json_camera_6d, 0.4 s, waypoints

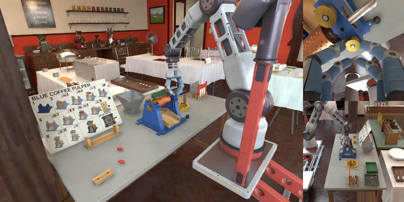R 142 -48 1073, 8 99 13, 98 -10 14, 22, tips 18 -20 147, 18 18 147, -18 13 145, -18 -11 145. Base. Camera 550, -3 -92 -38
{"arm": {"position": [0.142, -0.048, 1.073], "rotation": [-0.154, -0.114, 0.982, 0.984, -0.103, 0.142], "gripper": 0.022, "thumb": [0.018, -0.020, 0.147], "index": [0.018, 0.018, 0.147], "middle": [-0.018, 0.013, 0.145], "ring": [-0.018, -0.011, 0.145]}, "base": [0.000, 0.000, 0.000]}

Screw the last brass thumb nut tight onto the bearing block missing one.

{"arm": {"position": [0.134, -0.048, 1.073], "rotation": [0.375, -0.103, 0.921, 0.925, 0.111, -0.364], "gripper": 0.008, "thumb": [0.018, -0.011, 0.145], "index": [0.017, 0.010, 0.144], "middle": [-0.018, 0.010, 0.144], "ring": [-0.018, -0.008, 0.144]}, "base": [0.000, 0.000, 0.000]}
